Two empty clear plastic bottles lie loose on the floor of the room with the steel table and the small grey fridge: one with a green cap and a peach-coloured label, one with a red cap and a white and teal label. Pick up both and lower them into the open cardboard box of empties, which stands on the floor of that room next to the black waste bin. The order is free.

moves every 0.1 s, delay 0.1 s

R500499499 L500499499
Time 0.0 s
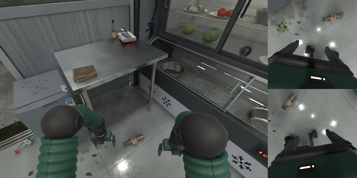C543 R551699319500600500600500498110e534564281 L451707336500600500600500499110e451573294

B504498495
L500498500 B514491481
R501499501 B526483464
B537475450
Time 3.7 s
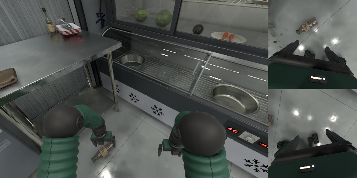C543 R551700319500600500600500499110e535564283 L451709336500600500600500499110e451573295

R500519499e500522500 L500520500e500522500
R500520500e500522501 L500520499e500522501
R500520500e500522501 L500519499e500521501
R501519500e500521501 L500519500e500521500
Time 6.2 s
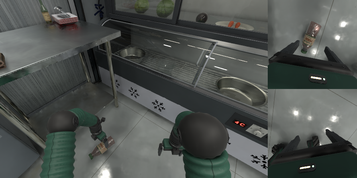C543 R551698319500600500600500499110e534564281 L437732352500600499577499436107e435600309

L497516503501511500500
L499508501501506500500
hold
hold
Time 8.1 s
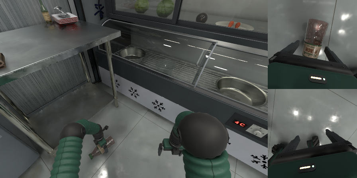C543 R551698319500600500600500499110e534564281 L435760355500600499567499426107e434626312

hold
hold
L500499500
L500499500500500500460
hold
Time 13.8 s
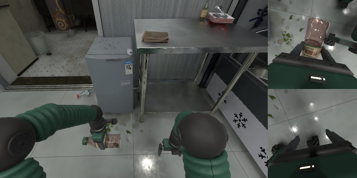C543 R551699319500600500600500498110e534564282 L455678329500600500499500400068e439557273

B506505515
B510508526
B513512537
B516515548
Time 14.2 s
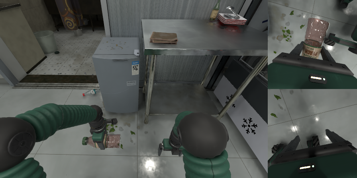C543 R551699319500600500600500499110e534564282 L455678329500600500499500400068e438557273

B520517557
B522519564
B523522569
B525523573
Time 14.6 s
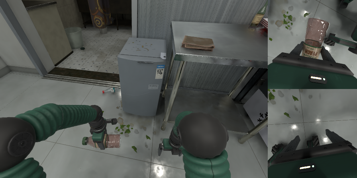C543 R551699319500600500600500499110e534564282 L455678329500600500499500400068e438557273

B526524576
B526524577
B525524576
B524523573
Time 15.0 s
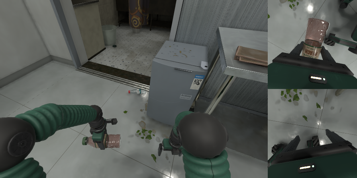C543 R551699319500600500600500499110e537564279 L455678329500600500499500400068e441557273

B523521569
B521519562
B518517555
B515514546
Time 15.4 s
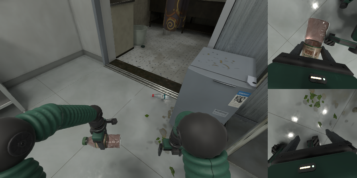C543 R551699319500600500600500499110e534564281 L455678329500600500499500400068e439557273

B513511536
B509508525
B505504514
hold
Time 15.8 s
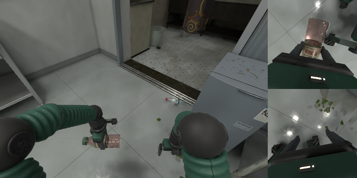C543 R552699319500600500600500499110e535564281 L455678329501600500499500400068e440557273

hold
hold
hold
hold
B503501500
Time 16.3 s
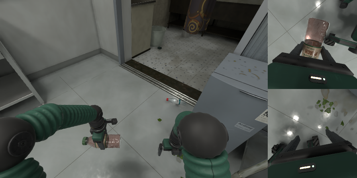C543 R551699319500600500600500498110e534564281 L455678329500600500499500400068e439557273

B509503500
B516505499
B523508499
B530510499
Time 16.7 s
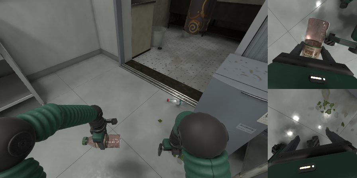C543 R551699320500600500600500499110e534564282 L455678329500600500499500400068e439557273

B536512498
B541514497
B546516497
B551517498
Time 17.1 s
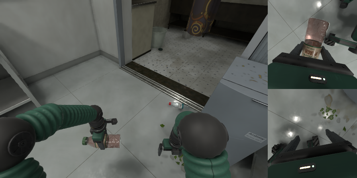C543 R551699320500600500600500499110e533564284 L455678329500600500499500400068e438557276

B556519498
B560520497
B562521496
B564522497
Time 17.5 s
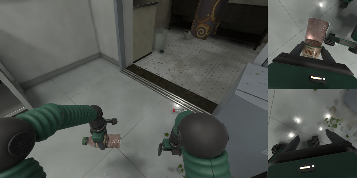C543 R551699319500600500600500499110e534564282 L455678329500600500499500400068e439557273

B566522497
B567522497
B567522496
B567522496
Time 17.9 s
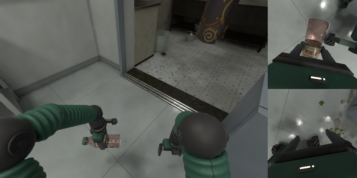C543 R551699319500600500600500499110e534564281 L455678329500600500499500400068e439557273

B566522497
B563522497
B560521497
B557519497
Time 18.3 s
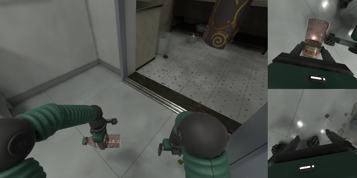C543 R551699319500600500600500499110e533564285 L455678329500600500499500400068e438557276

B553517497
B548516498
B543515498
B538513498
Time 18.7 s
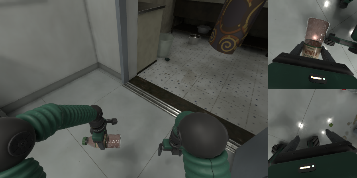C543 R551699319500600500600500499110e534564281 L455678329500600500499500400068e439557273

B532511498
B525508499
B518506499
B511504499
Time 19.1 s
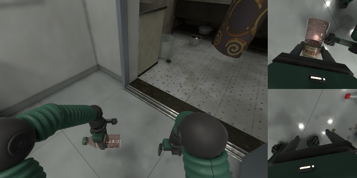C543 R552699319500600500600500499110e534564282 L455678329500600500499500400068e439557274

B505502499
B505501495
B513500485
B523500472
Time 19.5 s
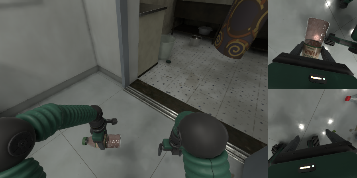C543 R551698320500600500600500498110e534564282 L455678329500600500499500400068e439557273

B533500460
B541500450
B548500442
B554499435
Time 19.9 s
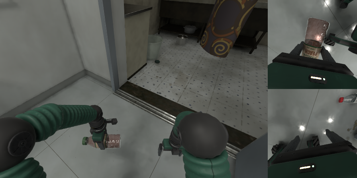C543 R551699319500600500600500498110e536564284 L455678329500600500499500400068e440557278

B559498429
B561498425
B562498424
B562498425
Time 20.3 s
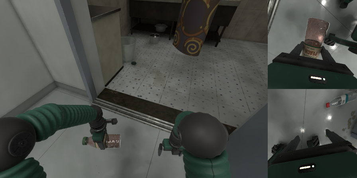C543 R552699319500600500600500498110e537564284 L455678329500600500499500400068e441557278

B560499427
B556499432
B550499438
B543499447
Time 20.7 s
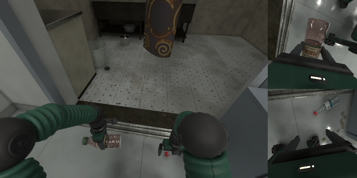C543 R552699319500600500600500499110e535564281 L455678329500600500499500400068e439557273

B536500457
B527500467
B517500478
hold
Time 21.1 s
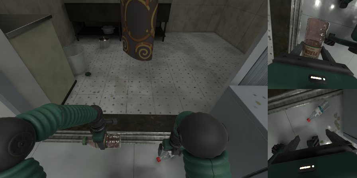C543 R551699319500600500600500499110e535564281 L455678328500600499499499400068e439557273

hold
hold
hold
hold
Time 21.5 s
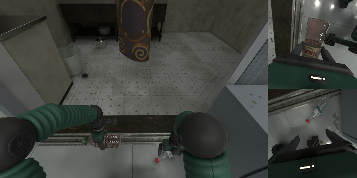C543 R551699319500600500600500499110e534564282 L455678329500600500499500400068e439557273

hold
R503504503500504500486
R505510507500509500500
R508515511500514500500
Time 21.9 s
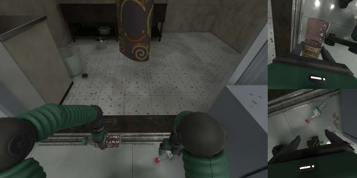C543 R552701321500600500600500492096e534566284 L455678329500600500499500400068e439557273

R509518513500516500500
R510519514501517500500
R510519514501518500500
R510519514501518500500
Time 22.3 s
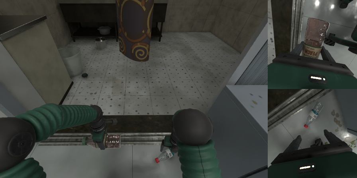C543 R556709327500600500595500467096e535574293 L455678329500600500499500400068e439557273

R510519514500517500500
R509519514500517500500
R509520513501518500500
R510520513501518500500
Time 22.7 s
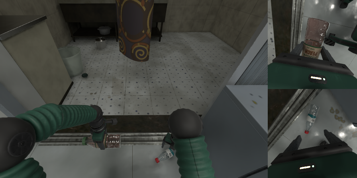C543 R560719333500600499583500444096e536584300 L455678329500600500499500400068e439557273

R509520513501517500500
R509520513501517500500
R509521512501517500500
R508522510501517500500
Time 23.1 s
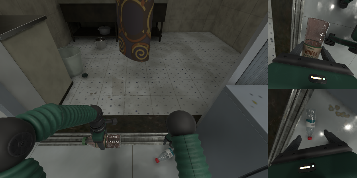C543 R564728338500600500566500425096e537594305 L455678329500600500499500400068e439557273

R506522509501517500500
R504519506501515499500
R502515503500511499500e496518505
R501508501500506500500e497511503
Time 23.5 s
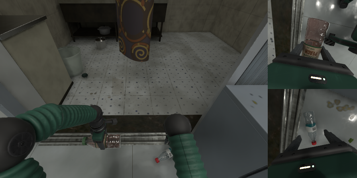C543 R566736341500600500549500413096e538602308 L455678329500600500499500400068e439557273

Re499504501
hold
hold
hold
hold
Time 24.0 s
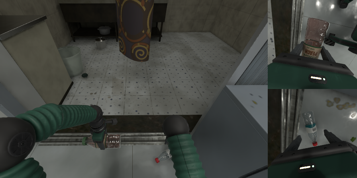C543 R566738341500600500546500411096e537604309 L455678329500600500499500400068e439557273

R499497500
hold
hold
hold
R501513500
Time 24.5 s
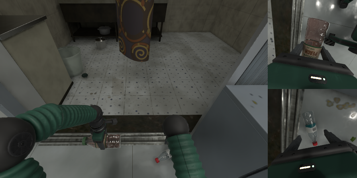C543 R566737341500600500546500411096e537604309 L455678329500600500499500400068e439557273

R501528501501501500500
R501536500
R501535501501501500500
R500532501
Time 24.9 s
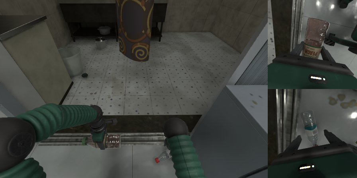C543 R566752341500600500545500411096e540616312 L455678329500600500499500400068e439557273

R500527500
R500521500
R500515500
R500507500
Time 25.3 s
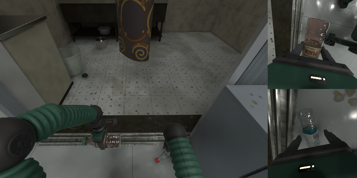C543 R566762341500600500545500411096e542625312 L455678329500600500499500400068e439557273

hold
hold
R500498500500500500460
hold
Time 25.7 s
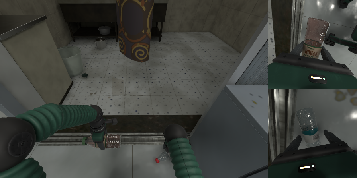C543 R566762341500600501545500411096e542625312 L455678329500600500499500400068e439557273

R500499500
hold
hold
hold
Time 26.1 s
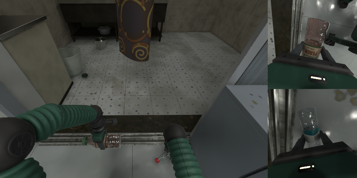C543 R566762341500600500545500411058e542626312 L455678329500600500499500400068e439557273

R500497500500500500497
R500490500
R500480500
R500468499e491475498
R500459499e490467496
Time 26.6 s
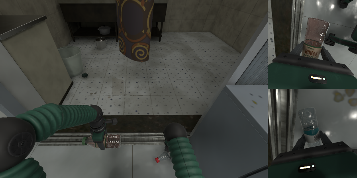C543 R566759341500600500545500411057e541622312 L455678329500600500499500400068e439557273

R498452499500496500500e491460493
R496447497500490500500e491457490
R493446495499486500500
R490446493499483500500
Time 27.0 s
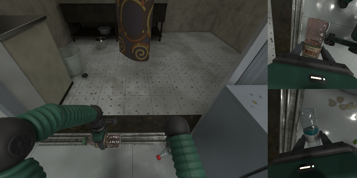C543 R565736341500600501553501415057e537600307 L455678329500600500499500400068e439557273

R488447491499482500500
R486448489499482500500
R484450487499482500500
R482450487499481500500
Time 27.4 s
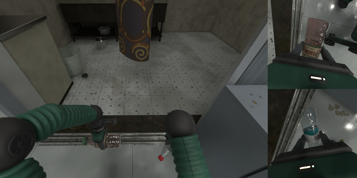C543 R561717337500600501571501429057e533585300 L455678329500600500499500400068e439557273

R481450487499481500500
R481450486499482500500
R482450486499482500500e490469463
R482451487499482499500e494472462
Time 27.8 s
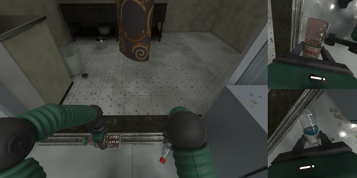C543 R552694331500600501588501453057e529565281 L455678329500600500499500400068e439557273

R484458489499484499500e504476467
R488468491499488500500e509482474
R494482495499494500500
R498493498
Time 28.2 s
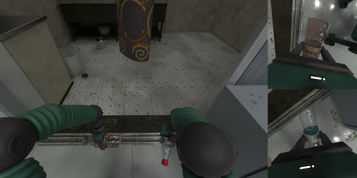C543 R546678327500600500596500472057e531557270 L455678329500600500499500400068e439557273

R500498500500499500500
hold
hold
hold
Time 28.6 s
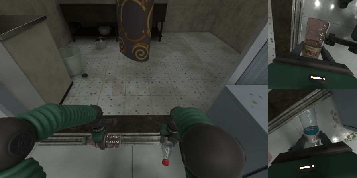C543 R546678327500600500596500474057e531557270 L455678329500600500499500400068e439557273

Re504500501
Re509498501
hold
R500498500
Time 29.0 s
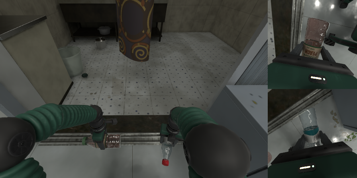C543 R546678327500600500596500474057e533557270 L455678329500600500499500400068e439557273

Re503500501
hold
hold
hold
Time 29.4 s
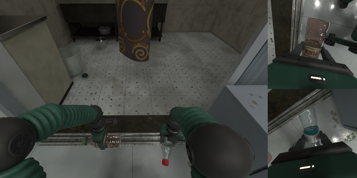C543 R546678327500600500596500474057e534557270 L455678329500600500499500400068e439557273

B500500502
B500501507
B500502514
B500502520
B501503526
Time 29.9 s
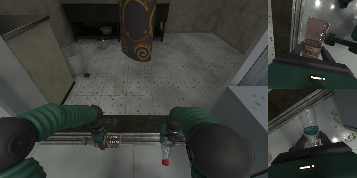C543 R546678327500600500596500474057e533557270 L455678329500600500499500400068e438557273

B501504531
B500504537
B500505542
B501505547
